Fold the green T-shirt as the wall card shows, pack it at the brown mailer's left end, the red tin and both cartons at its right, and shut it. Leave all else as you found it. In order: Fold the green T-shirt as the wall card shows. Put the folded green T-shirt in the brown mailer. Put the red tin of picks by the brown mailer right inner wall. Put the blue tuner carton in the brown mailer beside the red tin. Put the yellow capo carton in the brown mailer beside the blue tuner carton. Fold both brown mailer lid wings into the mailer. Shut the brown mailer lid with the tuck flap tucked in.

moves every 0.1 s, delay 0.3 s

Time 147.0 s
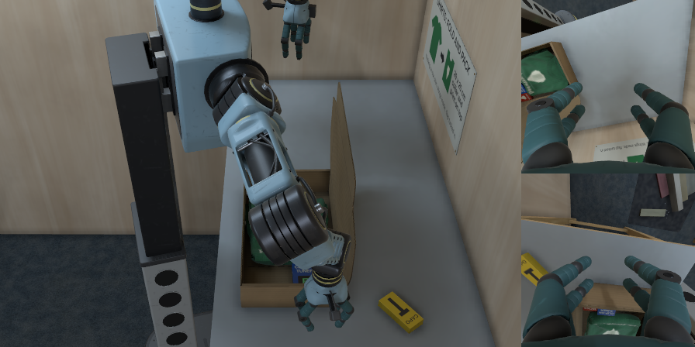C542 R533781446499600501401499483048t519468631i519532631m481532631r481468631e509666405 L523720626500600500527500596069t518542631i519458631m481457631r481543631e452664654

R554510501500485499500t500496500i500504500m500504500r500496500
R553510502500485499500
R549511504500486499500e531516516
R543511510500487499500
R539511517499489499500
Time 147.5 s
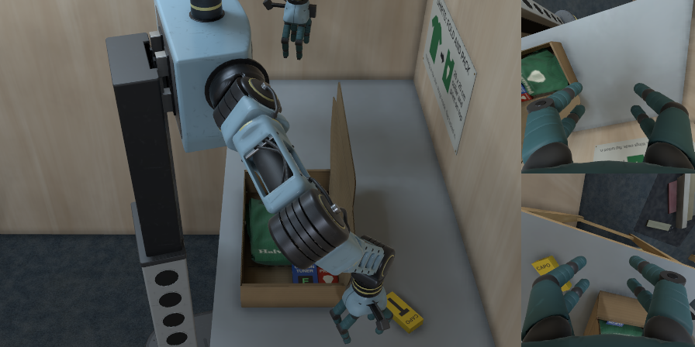C542 R552784444499600501406499467058t519463631i519537631m481537631r481463631e516671407 L523720626500600500527500596069t518542631i519458631m481457631r481543631e452664654

R534511528499490499500
R530511538500490499500
R526511545500491499500
R521510546500492499500
R516509541500493500500
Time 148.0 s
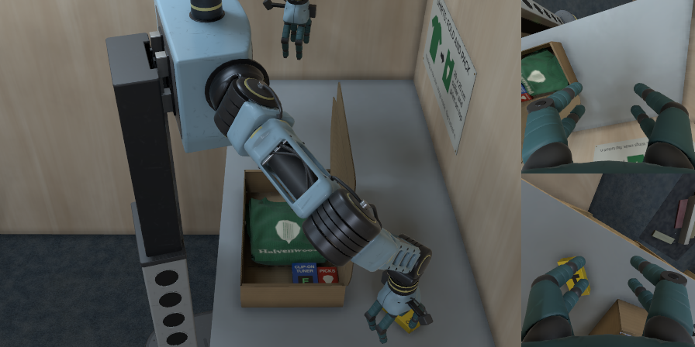C542 R570789450499600500413499451060t519462631i519538631m481538631r481462631e529678415 L523720626500600500527500596069t518542631i519458631m481457631r481543631e452664654

R511507534500494500500
R506504521
R502502510
hold
hold
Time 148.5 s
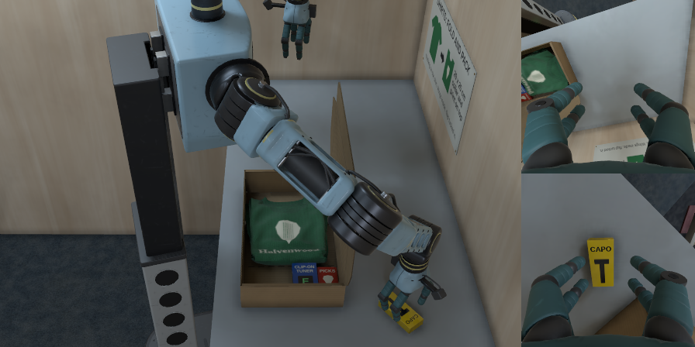C542 R578793468499600500419499441060t519462631i519538631m481538631r481462631e540685426 L523720626500600500527500596069t518542631i519458631m481457631r481543631e452664654

hold
hold
R500501501
R500504502500500499500
R501508504
R501511505t500501500
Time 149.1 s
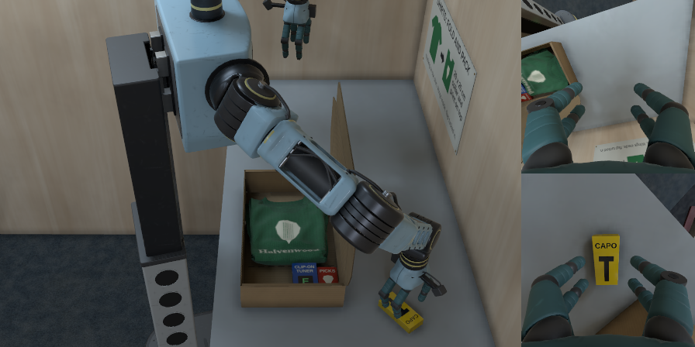C542 R579794469499600500419499441060t519462631i519538631m481538631r481462631e541686428 L523720626500600500527500596069t518542631i519458631m481457631r481543631e452664654

R501513504500500499500
R501515503i500498500m500498500r500502500
R500516501i500499500m500499500r500501500
R500515500
R499513500
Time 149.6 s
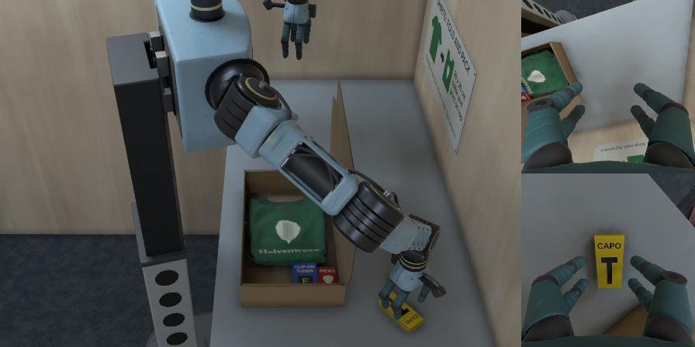C542 R580797471500600500419500441059t519462631i519538631m481538631r481462631e542688430 L523720626500600500527500596069t518542631i519458631m481457631r481543631e452664654

R499510499
hold
hold
hold
hold
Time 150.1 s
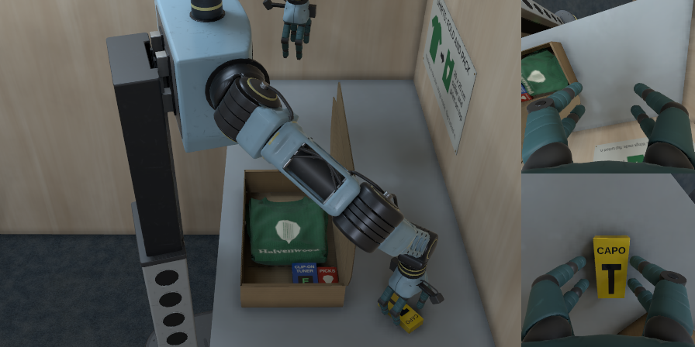C542 R580804471500600500419500441058t519462631i519537631m481537631r481463631e543692434 L523720626500600500527500596069t518542631i519458631m481457631r481543631e452664654

R499501500t500501500
R499502500
R499504500500501500500t500502500i500496500m500496500r500504500
R499505500t500506499i500490499m500490499r500510499
R498505500t500502500i500497500m500497500r500503500
R499505500i500501500m500501500r500499500
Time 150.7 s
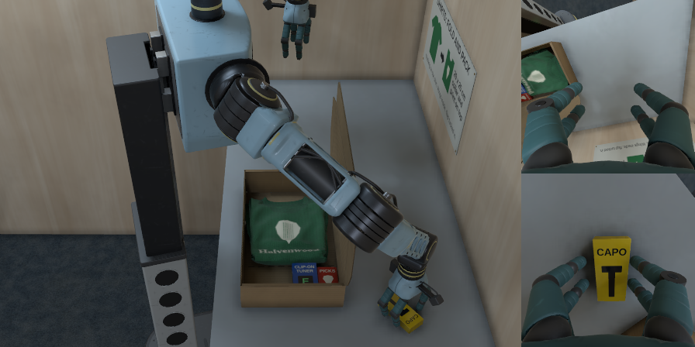C542 R580804471500600500419500441058t519463631i519537631m481537631r481463631e543693434 L523720626500600500527500596069t518542631i519458631m481457631r481543631e452664654

R499504499t500498500
R499500499
Rt500498500i500503500m500504500
Ri500503500
Ri500503500
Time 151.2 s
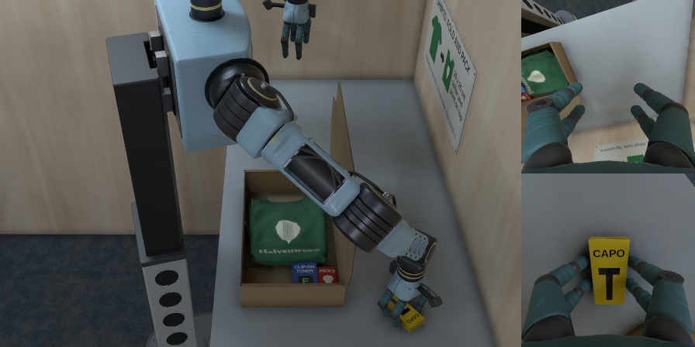C542 R580806471500600500419500442051t519466631i519533631m481532631r481466631e543694435 L523720626500600500527500596069t518542631i519458631m481457631r481543631e452664654

Ri500502500
Ri500500501
Rt500505500i500495500m500495500r500505500
hold
Rt500505500i500495500
Rt500505500i500495500m500495500r500505500
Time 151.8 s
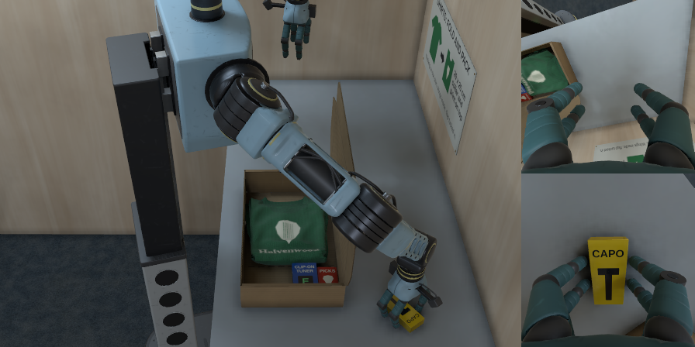C542 R580806471500600500419500442055t519465631i519536631m481536631r481465631e543694435 L523720626500600500527500596069t518542631i519458631m481457631r481543631e452664654

Rt500505500i500495500m500495500r500505500
Rt500505500i500495500m500495500r500505500
Rt500501500i500499500m500499500r500501500
Rt500503499i500494499m500494499r500505499
Rt500507499i500489498m500489498r500511498
hold
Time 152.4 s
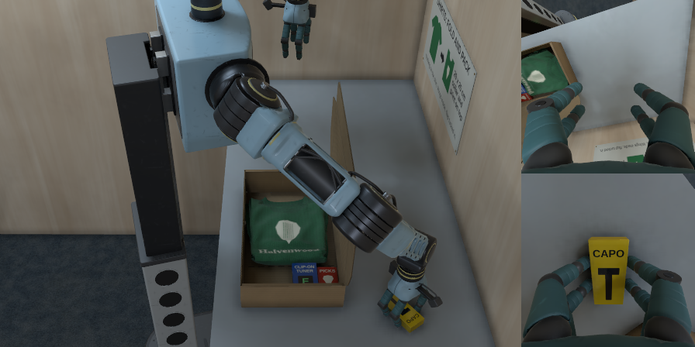C542 R580806471500600500419500442041t519472631i519530631m481529631r481472631e543694435 L523720626500600500527500596069t518542631i519458631m481457631r481543631e452664654

Rt500506499r500510498
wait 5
R499495499
R499489499
R499482498
R499477498
R499473496
R499471493500499500500
R497471490
R496471487
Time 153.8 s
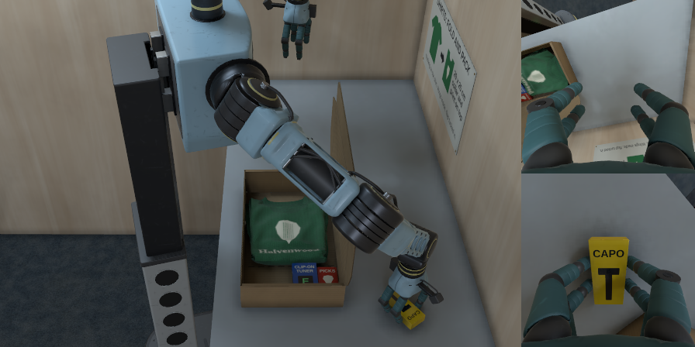C542 R580800470500600500419500442040t519473631i519529631m481529631r481473631e542689431 L523720626500600500527500596069t518542631i519458631m481457631r481543631e452664654

R495472484500499500500
R494472482500498500500
R493473480
R493473480
R493474479500499501500
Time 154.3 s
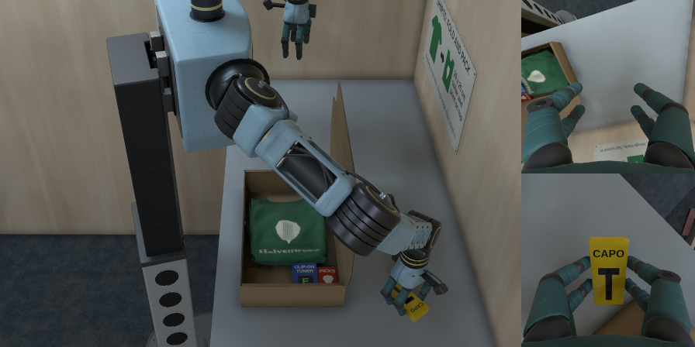C542 R579788466501600500420501441040t519473631i519529631m481529631r481472631e537682422 L523720626500600500527500596069t518542631i519458631m481457631r481543631e452664654

R493474480500498501500
R492475480
R491475480500498500500
R490476480
R490476480500498500500
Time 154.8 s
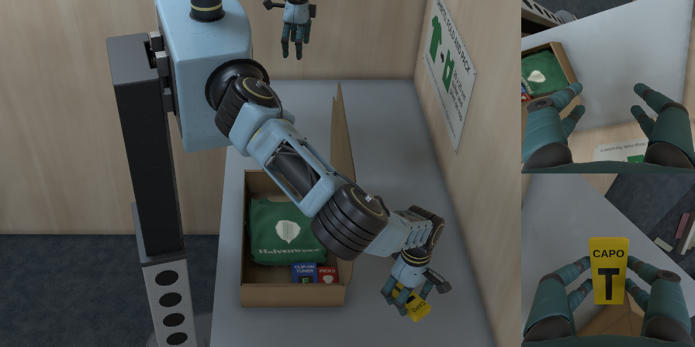C542 R576777457500600500421500439040t519473631i519529631m481529631r481472631e530675415 L523720626500600500527500596069t518542631i519458631m481457631r481543631e452664654

R490478481
R490480482
R491484484500499501500
R493488488
R496492492500499500500
